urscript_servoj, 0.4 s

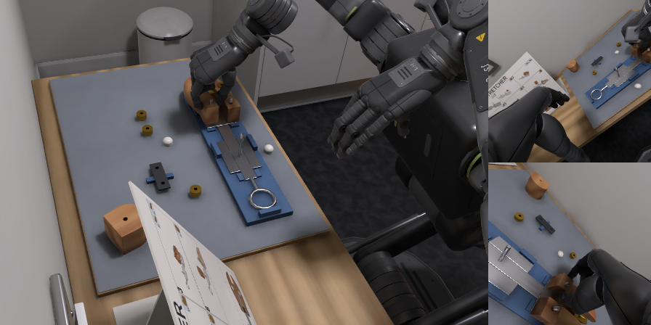R joints 139 50 -106 125 78 -78 65, 483 -179 74, 3 -14 -99, 99 14 1, 10, tips 16 30 124, 15 65 125, 7 45 62, -10 42 56, -22 42 51. L joints 138 35 -59 130 109 -114 99, 310 106 209, 0 0 -100, -100 0 0, 96, tips 15 12 123, 21 -106 124, 4 -106 125, -13 -107 122, -28 -104 102. Torso joints 142. Camera 715 605 718, -27 -66 -70, -95 30 9
servoj([2.4345, 0.8739, -1.8567, 2.1863, 1.3631, -1.3558, 1.1411]) # right
rq_move(229) # right
set_thumb([0.016, 0.030, 0.124]) # right
set_index([0.015, 0.065, 0.125]) # right
set_middle([0.007, 0.045, 0.062]) # right
set_ring([-0.010, 0.042, 0.056]) # right
set_little([-0.022, 0.042, 0.051]) # right
servoj([2.4148, 0.6054, -1.0322, 2.2618, 1.8993, -1.9829, 1.7199]) # left
rq_move(0) # left
set_thumb([0.015, 0.012, 0.123]) # left
set_index([0.021, -0.106, 0.124]) # left
set_middle([0.004, -0.106, 0.125]) # left
set_ring([-0.013, -0.107, 0.122]) # left
set_little([-0.028, -0.104, 0.102]) # left
set_torso([0.142])

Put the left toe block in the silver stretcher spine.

servoj([2.4212, 0.8729, -1.8635, 2.1891, 1.3517, -1.3527, 1.1458]) # right
rq_move(255) # right
set_thumb([0.018, 0.062, 0.111]) # right
set_index([0.021, 0.033, 0.111]) # right
set_ring([-0.011, 0.042, 0.057]) # right
